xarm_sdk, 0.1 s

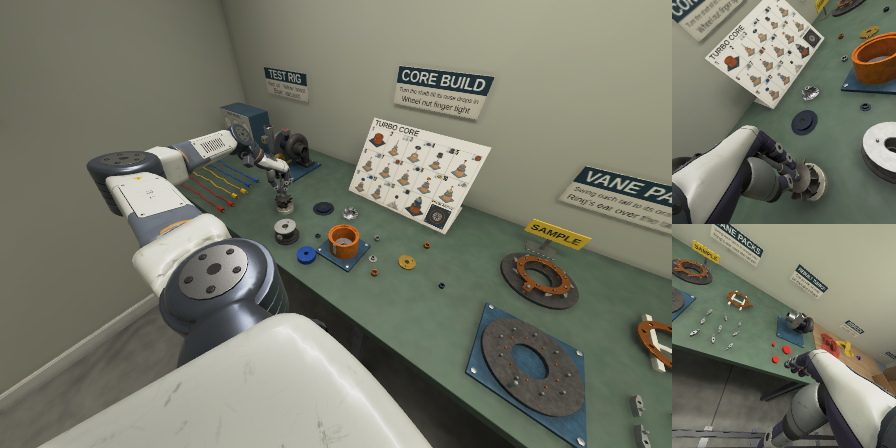R 343 -522 1176, 0 0 -100, 100 0 0, 96, tips 15 -12 123, 21 106 124, 4 106 125, -13 107 122, -28 104 102. L 301 749 955, 0 0 -100, -99 17 0, 2, tips 15 -36 125, 25 -54 126, 6 -54 125, -10 -40 62, -21 -40 56. Base. Head 57 43. Camera 96 70 1424, 40 61 -69, 84 -54 0
right.set_servo_cartesian([342.9, -521.9, 1175.7, -180.0, 0.1, 90.0])
right.set_gripper_position(850)
right.move_thumb(14.9, -12.0, 123.1)
right.move_index(21.1, 105.6, 124.2)
right.move_middle(3.9, 106.3, 125.3)
right.move_ring(-12.6, 106.7, 121.6)
right.move_little(-28.1, 104.4, 102.2)
left.set_servo_cartesian([301.1, 749.1, 955.4, -180.0, 0.1, -99.6])
left.set_gripper_position(21)
left.move_thumb(14.9, -36.4, 124.6)
left.move_index(24.5, -53.6, 126.5)
left.move_middle(6.2, -54.1, 125.0)
left.move_ring(-9.7, -39.7, 62.4)
left.move_little(-20.8, -39.7, 55.7)
base.move(0.0, 0.0, 0.0)
head.move(57.0, 43.3)

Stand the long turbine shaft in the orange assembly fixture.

right.set_servo_cartesian([342.5, -522.8, 1175.5, -180.0, 0.0, 90.0])
left.set_servo_cartesian([302.9, 741.3, 987.4, -179.9, 0.1, -100.6])
left.set_gripper_position(0)
left.move_thumb(16.9, -50.9, 119.0)
left.move_index(22.0, -44.4, 122.9)
left.move_middle(5.7, -48.6, 122.0)
left.move_ring(-9.7, -39.7, 59.4)
left.move_little(-20.5, -39.7, 54.5)
base.move(0.0, -0.1, 0.0)
head.move(56.9, 43.3)
